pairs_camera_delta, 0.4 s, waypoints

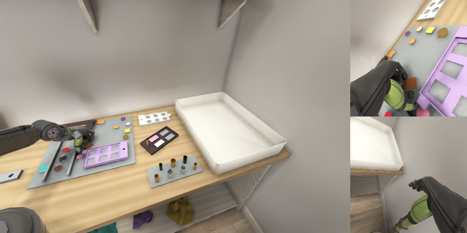R 418 164 285, 0 79 61, 39 -56 73, 96, tips 15 -12 123, 21 106 124, 4 106 125, -13 107 122, -28 104 102. L -427 144 697, 0 80 60, -16 59 -79, 22, tips 17 -21 106, 16 -73 108, 6 -44 74, -10 -40 66, -22 -39 59. Base. Camera 546, 0 -79 -61

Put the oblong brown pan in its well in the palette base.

R: position x=+0 y=+0 z=+0 rotation rx=-0.4 ry=-0.1 rz=+0.0 | L: position x=+1 y=+3 z=+2 rotation rx=+0.4 ry=-0.7 rz=-0.5 grip=+1 thumb thumb_x=+0 thumb_y=+0 thumb_z=+0 index index_x=+0 index_y=+0 index_z=+0 middle middle_x=+0 middle_y=+0 middle_z=+0 ring ring_x=+0 ring_y=+0 ring_z=+0 little little_x=+0 little_y=+0 little_z=+0 | base forward=+0 left=+0 turn_left=+0.0
